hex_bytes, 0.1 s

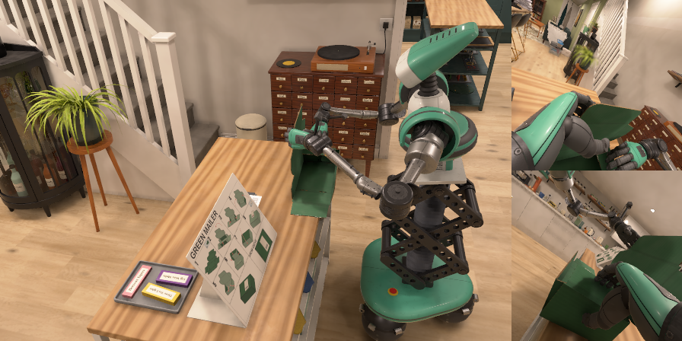R 236 1004 1675, -13 83 -54, -21 -55 -81, 65, tips 15 6 125, 21 87 125, 4 86 125, -13 87 121, -27 87 110. L 131 819 1519, 25 34 91, 96 0 -26, 52, tips 15 -14 124, 21 -80 125, 4 -80 125, -13 -81 121, -28 -83 109. Base. Camera 1884, -4 55 84, 100 6 0

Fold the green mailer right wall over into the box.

8007F482B89A7FB8135DB80080E80080080080080080C7FF8008008007FB7EF7FF800800800800800800763800800800800800800800800800800800800800800800800800800
